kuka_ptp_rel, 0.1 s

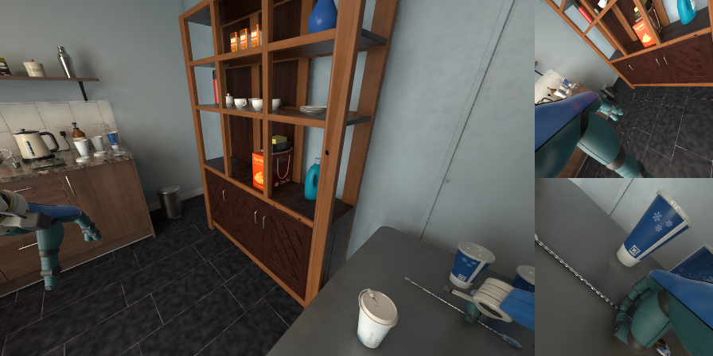R joints 4 85 -38 75 48 -40 83, 416 -723 -3, 0 0 -100, 44 -90 0, 0, tips 18 38 106, 20 53 108, 6 45 65. L joints 41 75 -6 124 73 -98 46, 499 288 368, 0 0 -100, -100 0 0, 96, tips 15 12 123, 21 -106 124, 4 -106 125. Torso joints 593. Base. Camera 143 -19 659, 90 -17 -40, -19 -98 0

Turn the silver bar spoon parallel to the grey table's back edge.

R: GRIP(0.2)
